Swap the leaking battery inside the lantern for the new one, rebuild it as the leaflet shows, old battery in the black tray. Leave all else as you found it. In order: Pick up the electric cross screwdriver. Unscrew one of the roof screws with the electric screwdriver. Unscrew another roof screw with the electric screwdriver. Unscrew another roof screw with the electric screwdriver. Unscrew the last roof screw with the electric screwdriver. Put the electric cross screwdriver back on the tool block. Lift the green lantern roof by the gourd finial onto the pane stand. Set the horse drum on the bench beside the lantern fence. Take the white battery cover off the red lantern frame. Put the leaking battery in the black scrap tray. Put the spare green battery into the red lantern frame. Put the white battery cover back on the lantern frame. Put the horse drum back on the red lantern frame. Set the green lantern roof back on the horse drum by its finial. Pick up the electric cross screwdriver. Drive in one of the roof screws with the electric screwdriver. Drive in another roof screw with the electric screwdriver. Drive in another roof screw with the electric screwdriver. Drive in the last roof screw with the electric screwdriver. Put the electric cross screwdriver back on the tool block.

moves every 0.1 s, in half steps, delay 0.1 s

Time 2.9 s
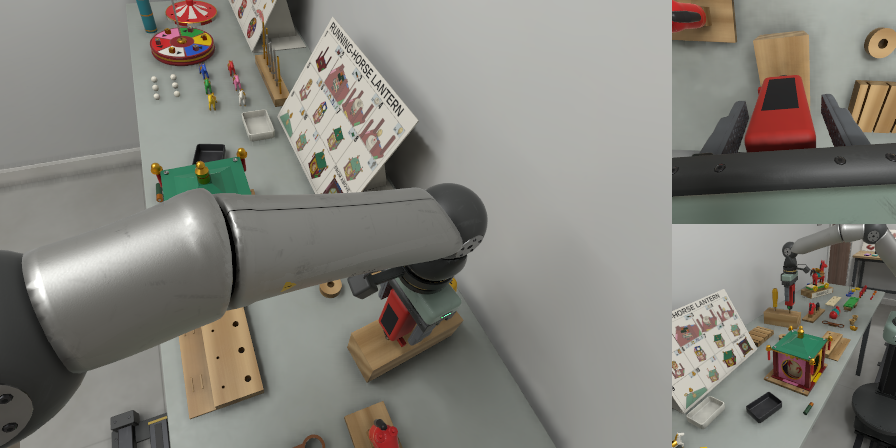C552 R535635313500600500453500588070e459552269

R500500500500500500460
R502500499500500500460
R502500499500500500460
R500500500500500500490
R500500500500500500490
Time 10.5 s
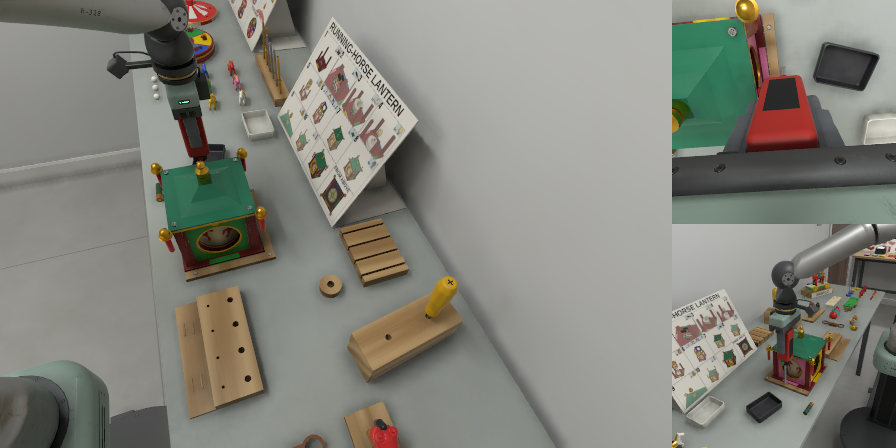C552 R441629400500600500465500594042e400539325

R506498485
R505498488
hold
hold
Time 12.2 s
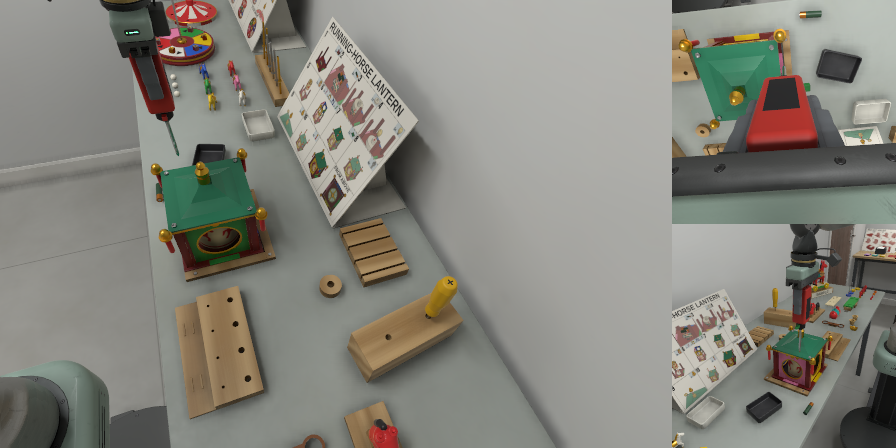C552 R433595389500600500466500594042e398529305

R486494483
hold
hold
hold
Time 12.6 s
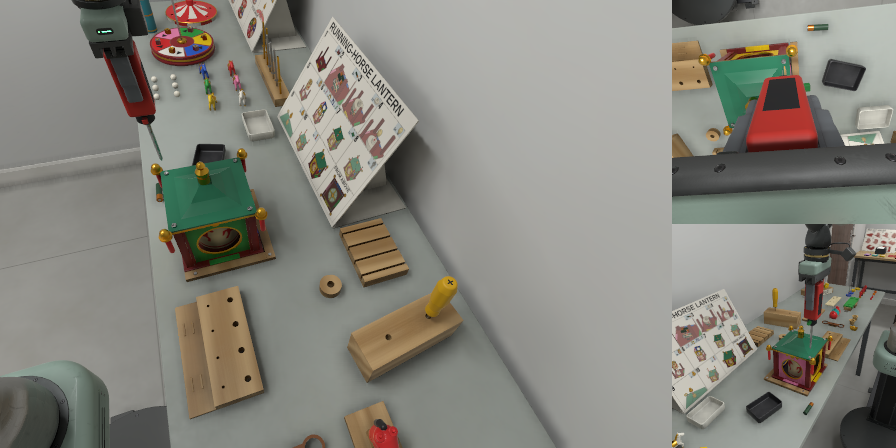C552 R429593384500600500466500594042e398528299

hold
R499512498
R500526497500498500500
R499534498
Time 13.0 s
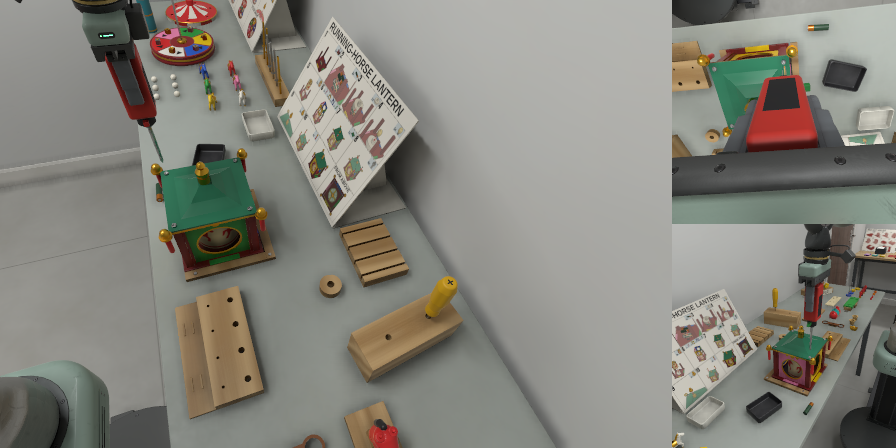C552 R429595384500600500466500594042e398528299

R499534498
R499528498
R500520500
R500512500
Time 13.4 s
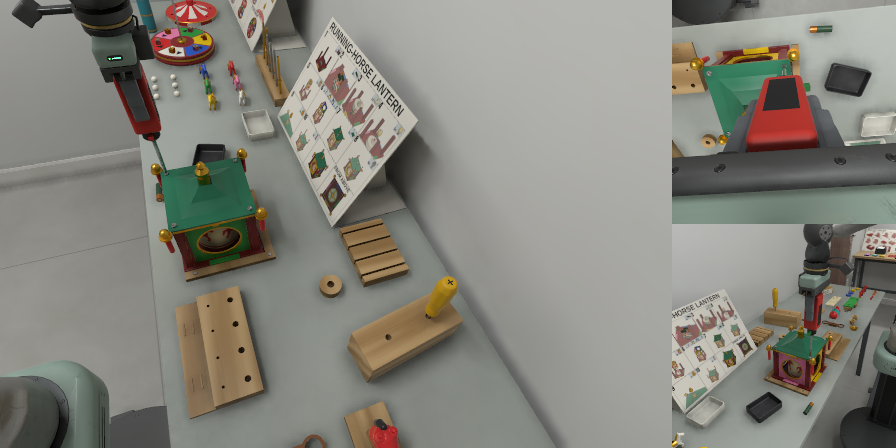C552 R429602384500600500465500594042e398528300

hold
hold
hold
hold
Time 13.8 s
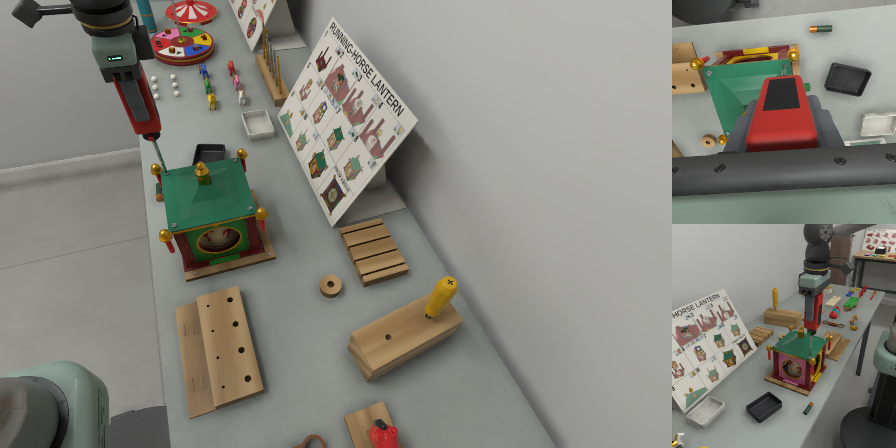C552 R429601384500600500465500594042e398528300

hold
R500512500
hold
R500512500
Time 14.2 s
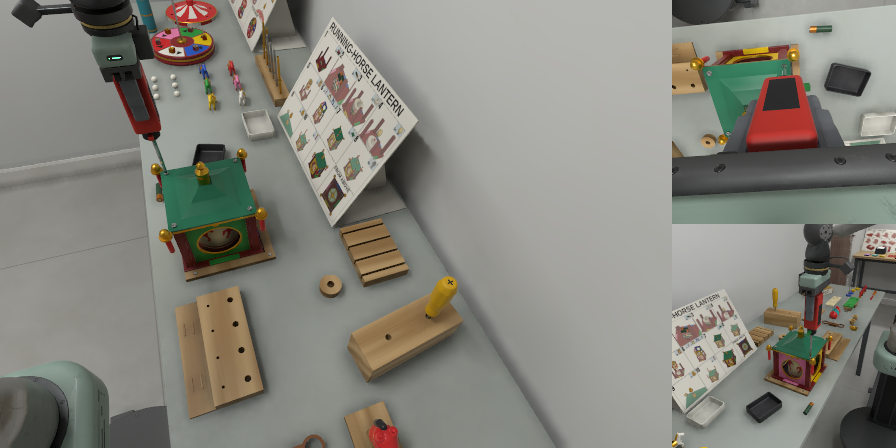C552 R429601384500600500465500594042e398528300

hold
hold
R500512500
hold
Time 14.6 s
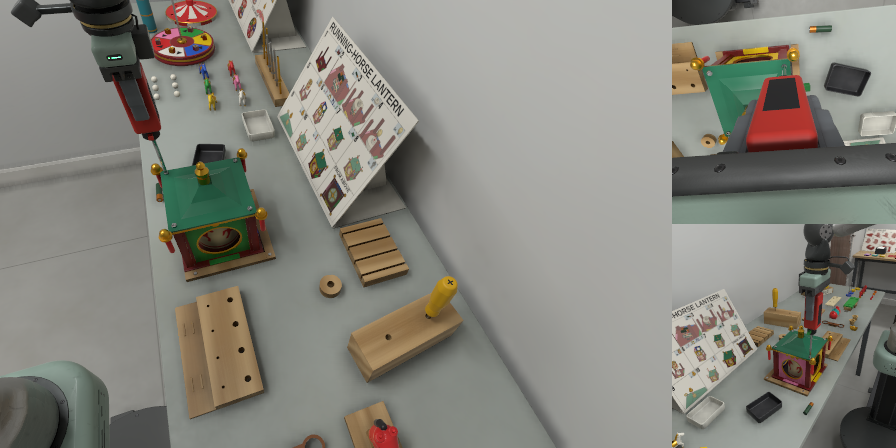C552 R429601384500600501465499594042e398528300

R498512501
hold
hold
R500512500
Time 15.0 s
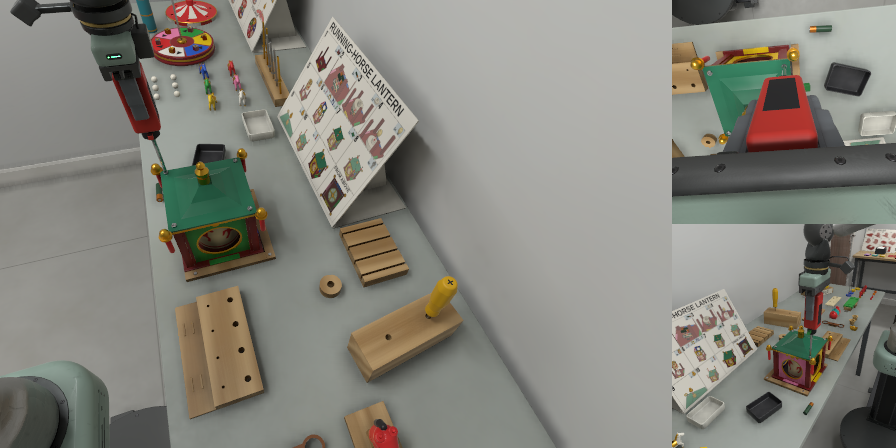C552 R429601384500600500465500594042e398528300

hold
hold
hold
hold
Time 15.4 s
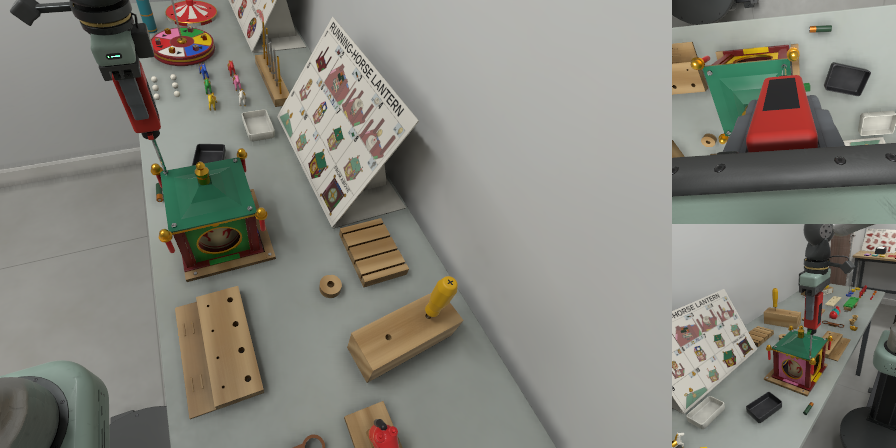C552 R429601384500600501465500594042e398528300

hold
hold
R500514500
hold
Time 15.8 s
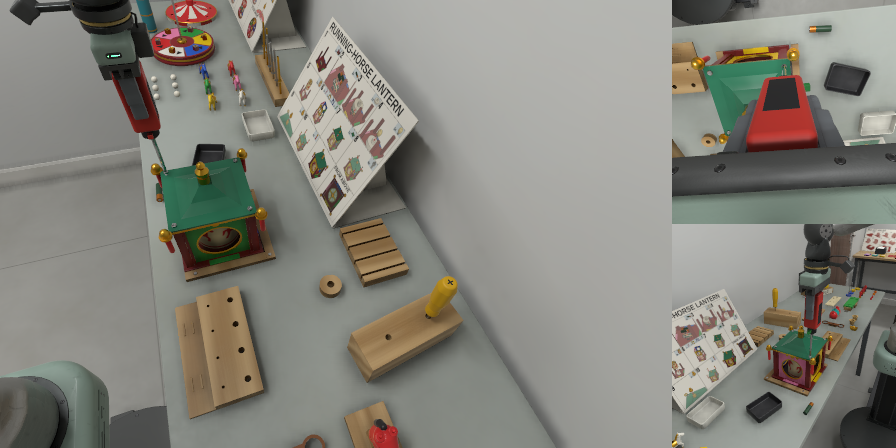C552 R429601384500600501465500594042e398528300

hold
hold
hold
hold
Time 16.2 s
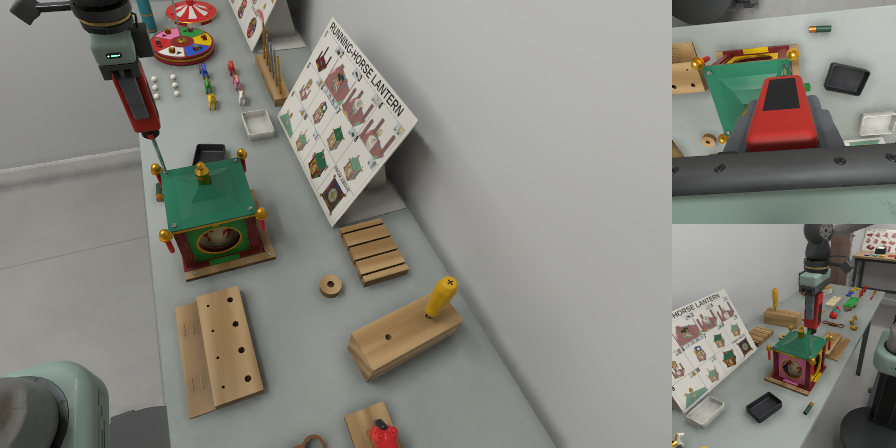C552 R429601384500600501465499594042e398528300

hold
hold
hold
hold
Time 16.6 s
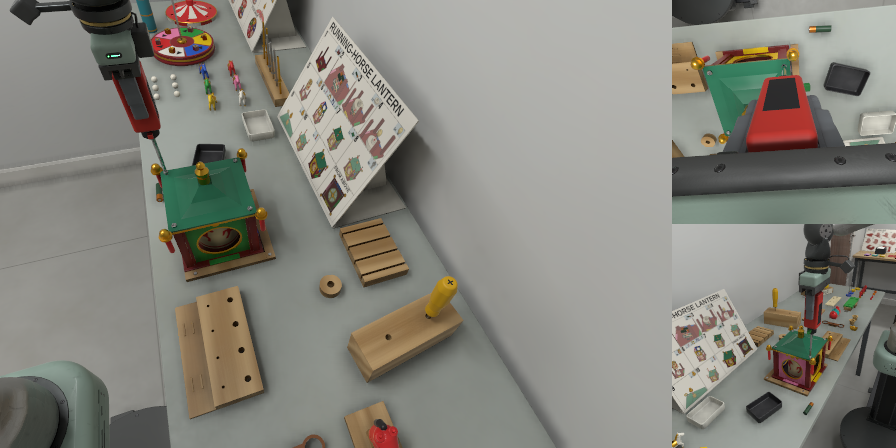C552 R429601384500600501465499594042e398528300

R500510500
R500504500
R500500500
R500496500
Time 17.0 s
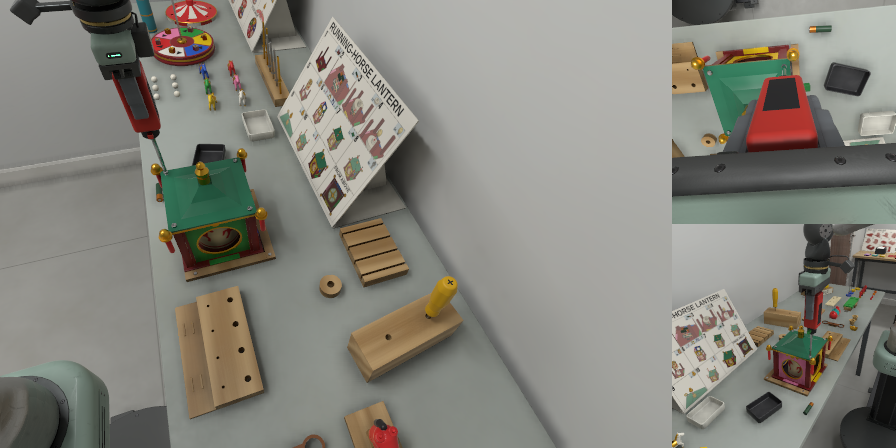C552 R429601384500600500465500594042e398528300

R504494502
R508490504
R511486504
R515482506
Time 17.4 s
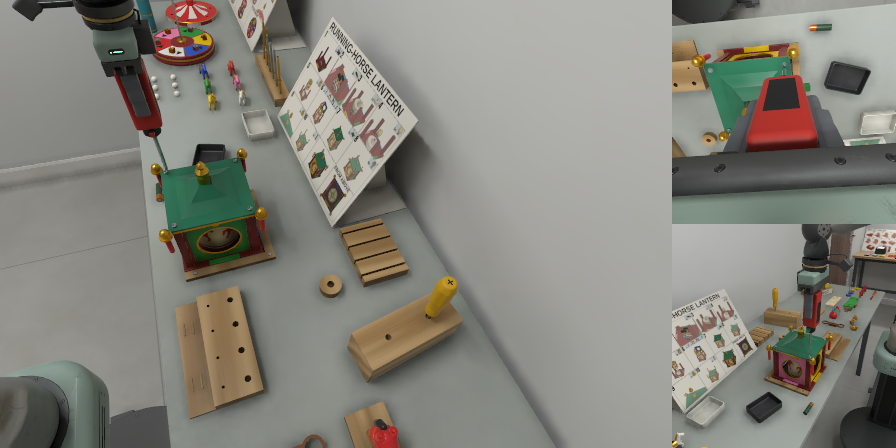C552 R430599384500600500465500594042e398528301

R523480509
R537478513
R561478522
R583482530
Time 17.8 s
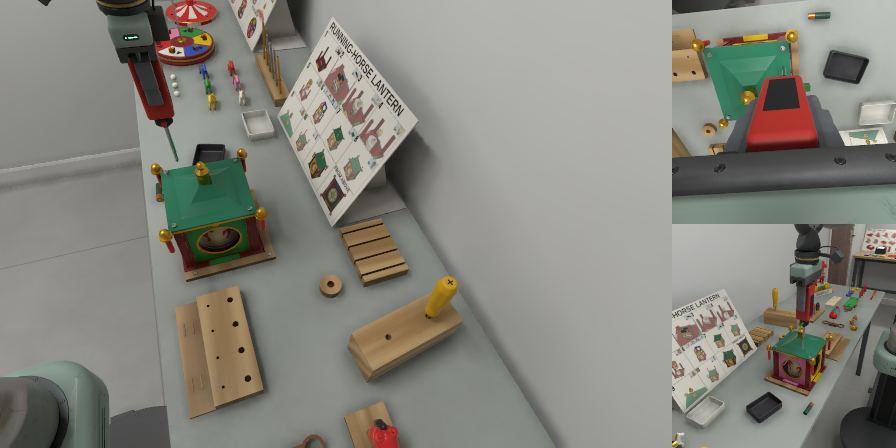C552 R437595387500600500465500594042e399529304

R591490533
R587496531
R567500524
R543500516
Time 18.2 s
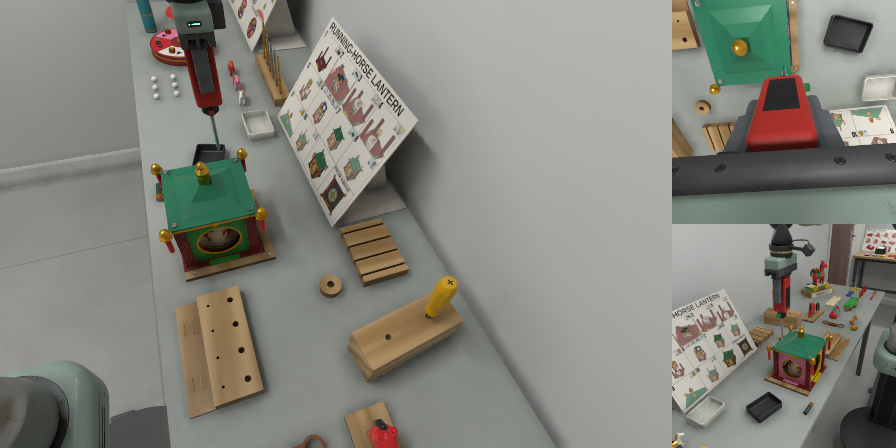C552 R456593394500600500465500594042e405535317

R521498509
hold
hold
hold
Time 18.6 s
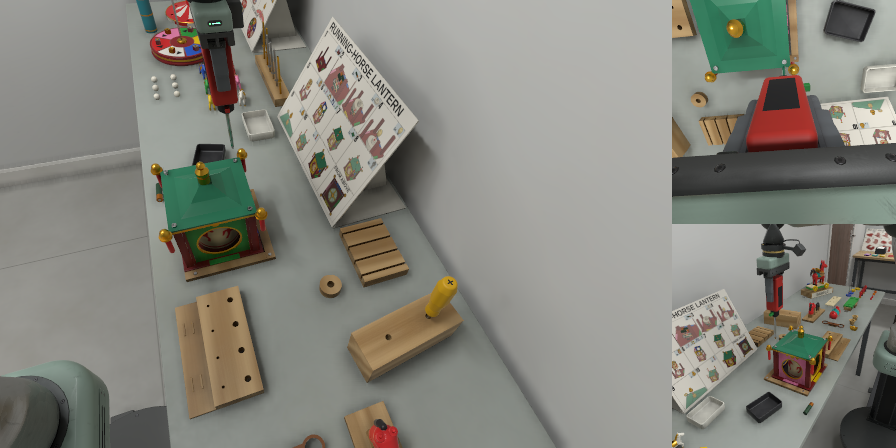C552 R460593395500600500465500594042e408537321

hold
R500512500
R500526500
R500534500
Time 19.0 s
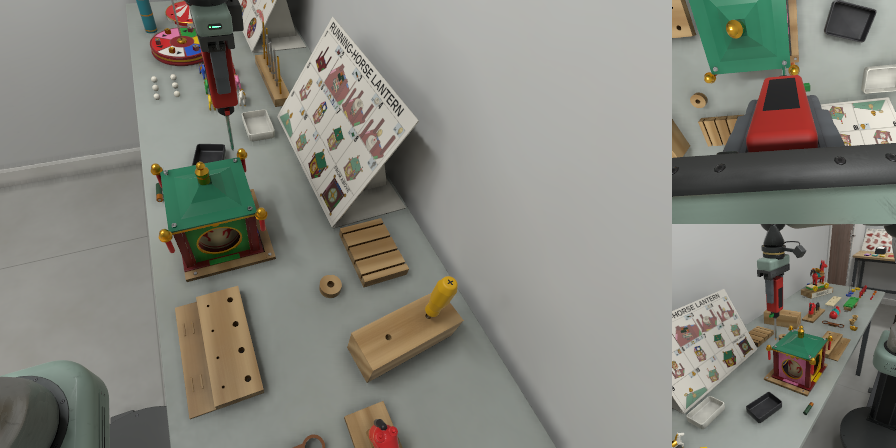C552 R460595395500600500465500594042e407537321

R500534500
R500528500
R500520500
R500514500
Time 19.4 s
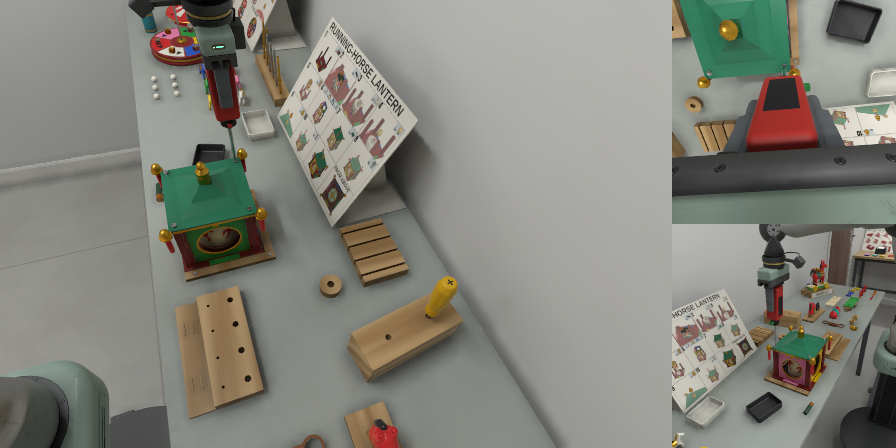C552 R460601395500600500465500594042e407537322

hold
hold
hold
hold
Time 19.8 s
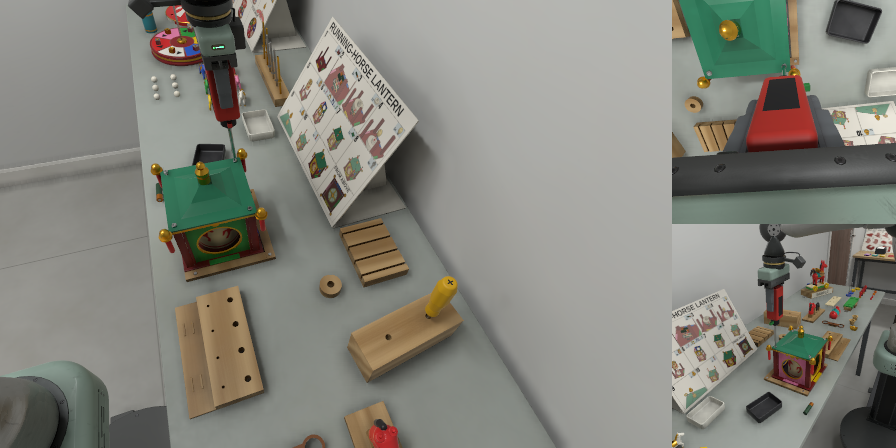C552 R460601395500600501465500594042e407537322

hold
hold
R498514501
hold
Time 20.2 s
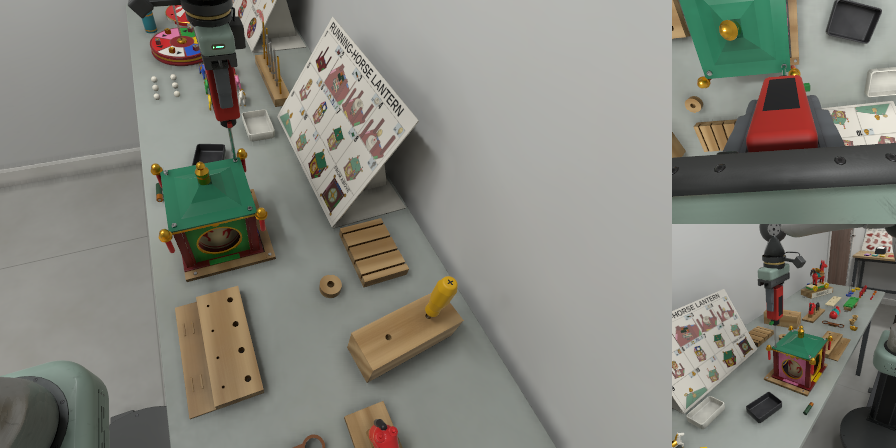C552 R460601395500600501465500594042e407537322

R500514500
hold
hold
hold
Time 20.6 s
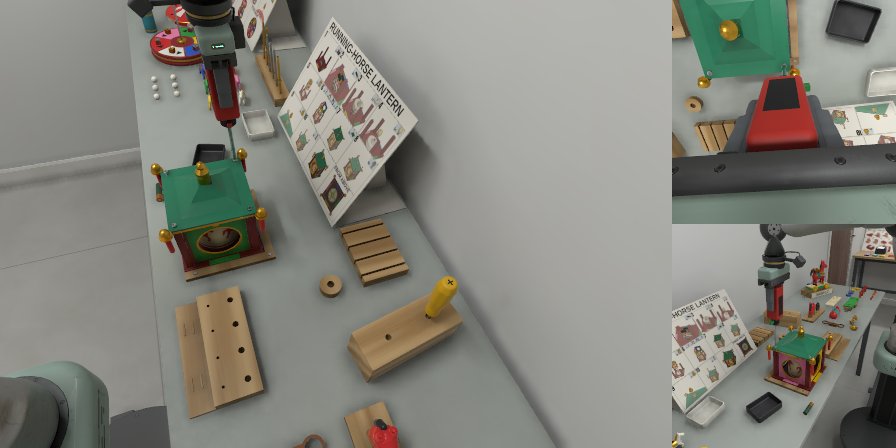C552 R460601395500600501465499594042e407537322

hold
R498514501
hold
hold
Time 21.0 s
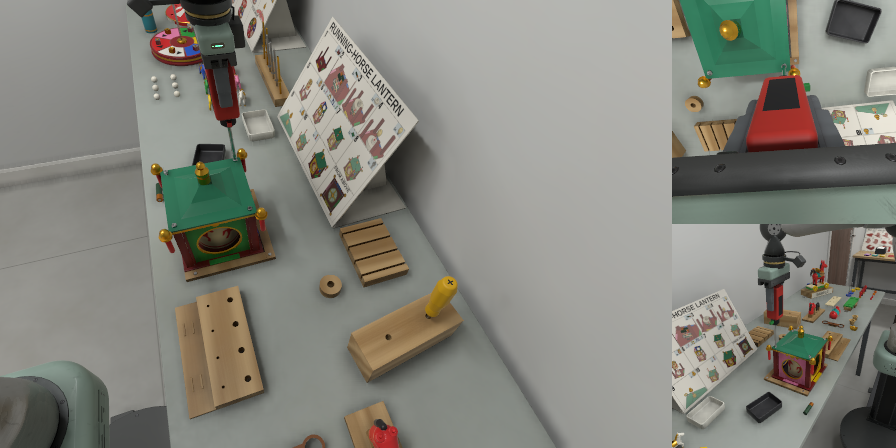C552 R460601395500600501465500594042e407537322

hold
hold
hold
R501514502
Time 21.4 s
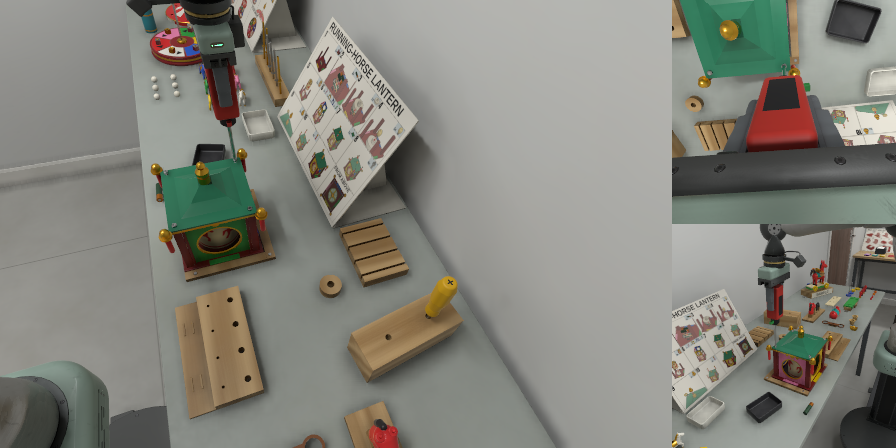C552 R460601395501600501465500594042e407537322

hold
hold
hold
hold
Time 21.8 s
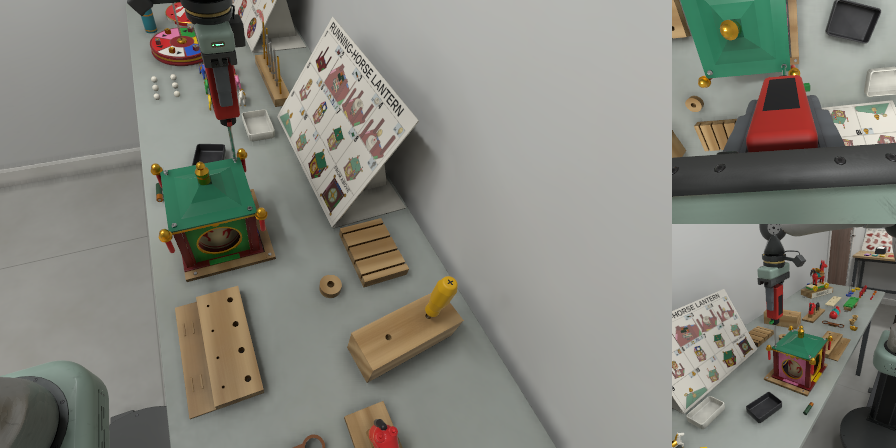C552 R460600395500600501465500594042e407537322

hold
hold
hold
hold
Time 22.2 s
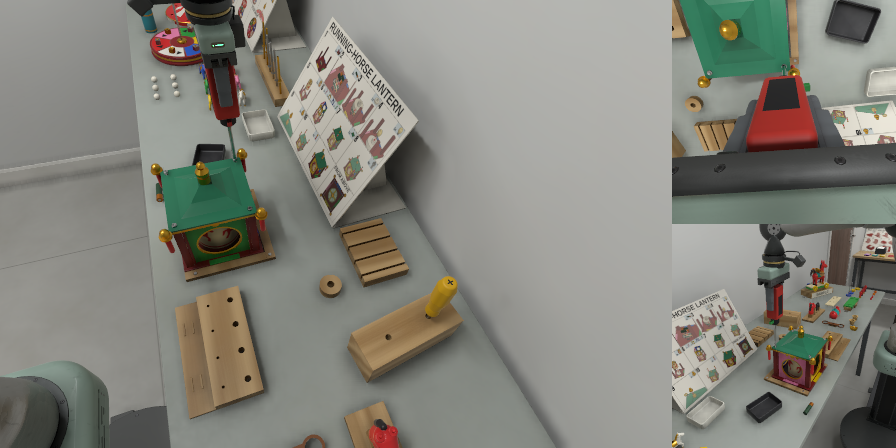C552 R460601395500600501465500594042e407537322

R500510500
R500504500
R500502500
R500498500
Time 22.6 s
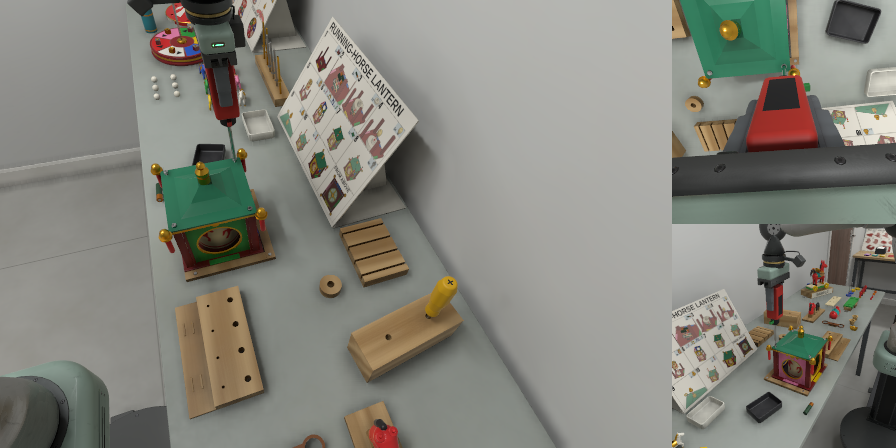C552 R460601395500600500465500594042e407537322

R502494496
R502490490
R504484486
R506482482
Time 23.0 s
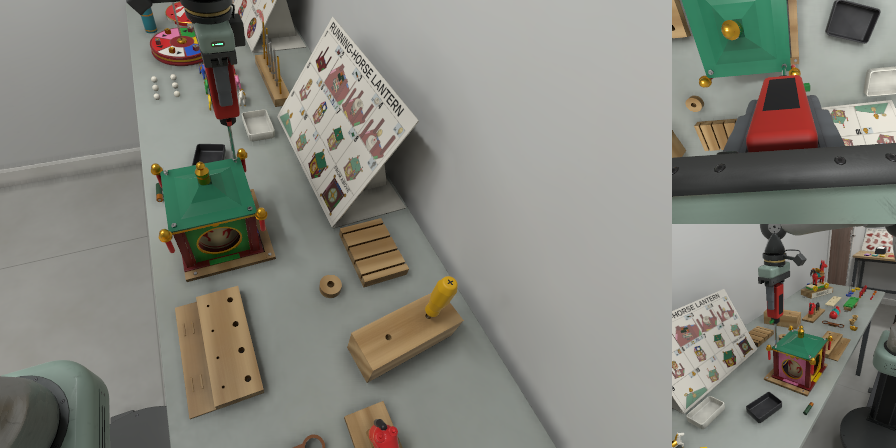C552 R460599394500600501465499594042e407537321

R510480478
R514478464
R524478438
R530482417
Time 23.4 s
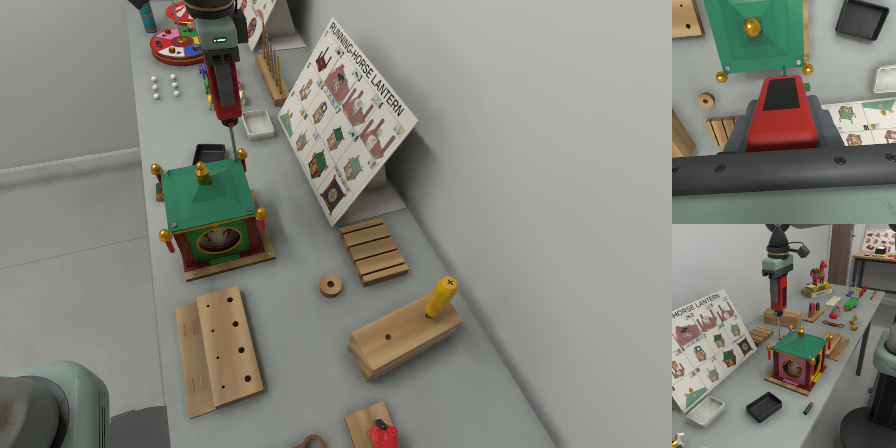C552 R463595388500600500465500594042e407535317

R535488408
R533494412
R524498433
R515498456
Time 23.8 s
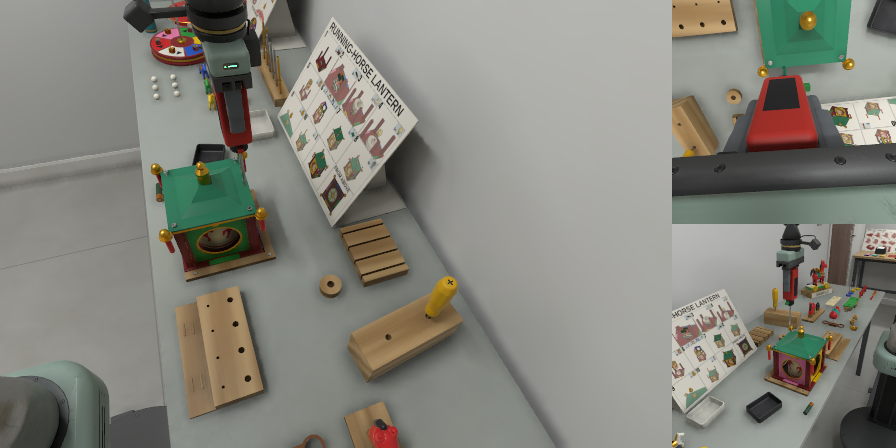C552 R470593369500600500465500594042e407530304

R507498481
R502498493
hold
hold
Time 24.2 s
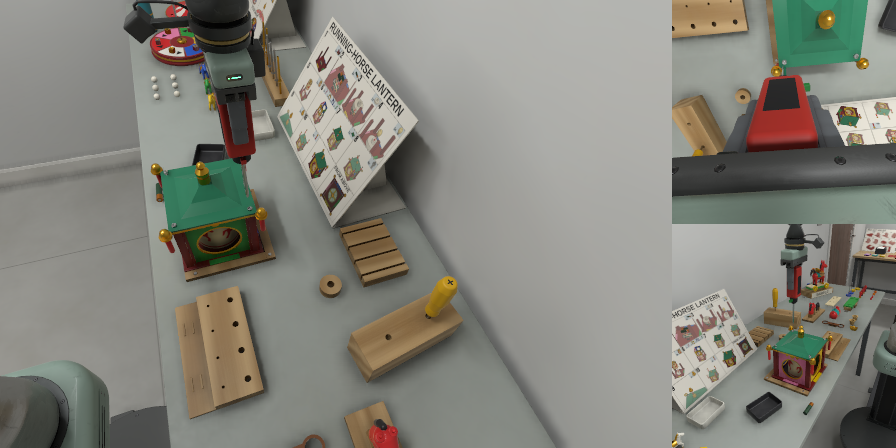C552 R471593364500600500465500594042e407528301

hold
R501512502
R500524500
R500534500
R500534500
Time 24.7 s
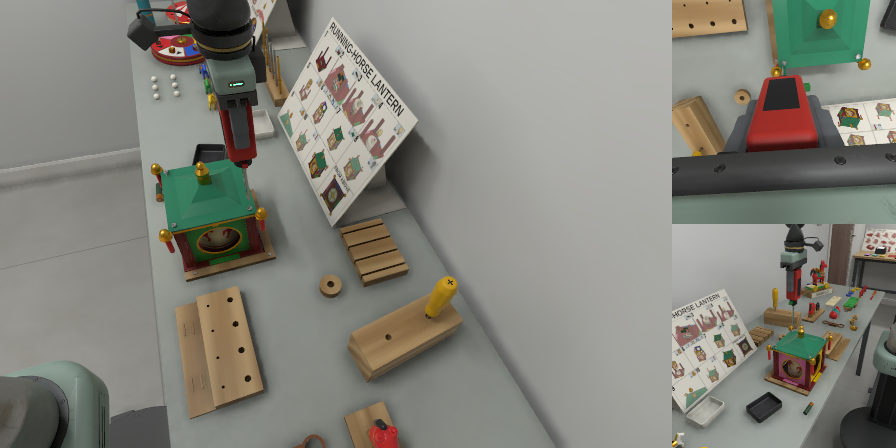C552 R471596364500600500465500594042e407529301

R500530500
R500520500
hold
R500512500
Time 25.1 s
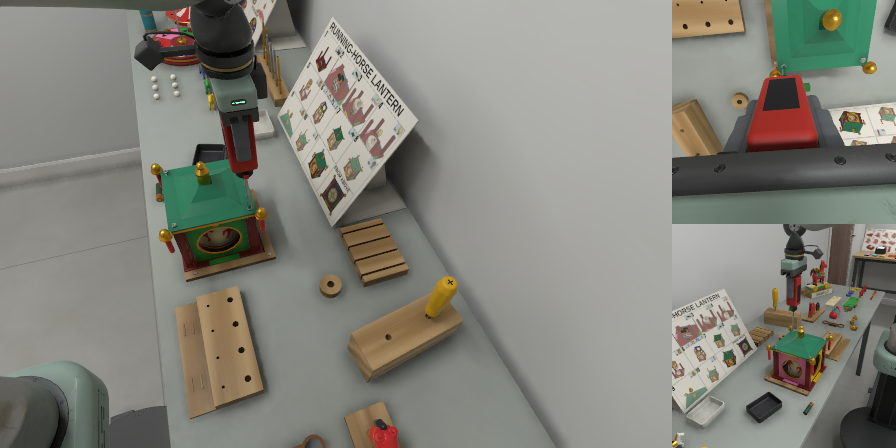C552 R471602364500600501465499594042e407529302

hold
hold
hold
hold
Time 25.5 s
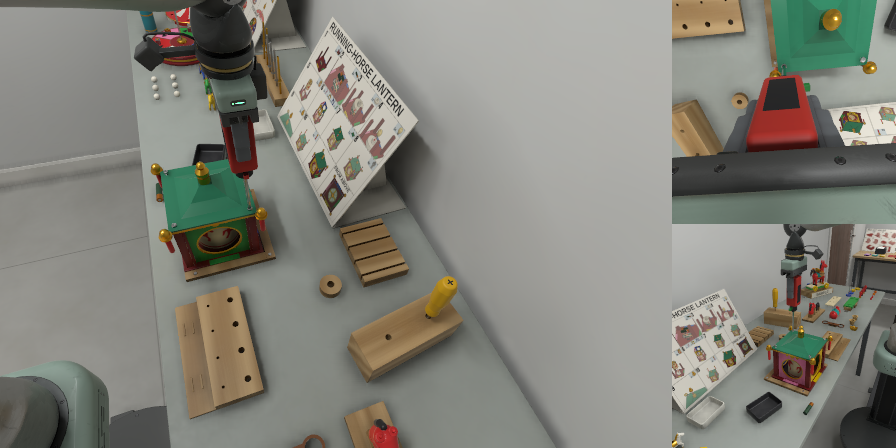C552 R471601364500600501465499594042e407529302

R500512500
hold
hold
R500512500
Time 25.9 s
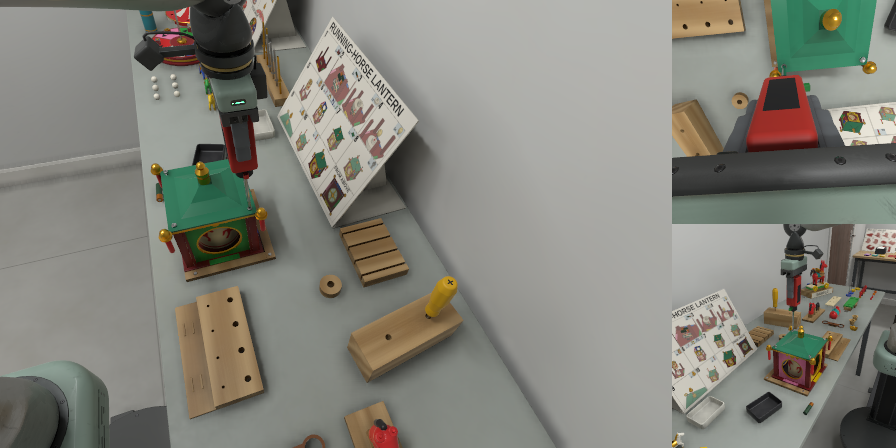C552 R471601364500600501465499594042e407529302

hold
hold
R500512500
hold
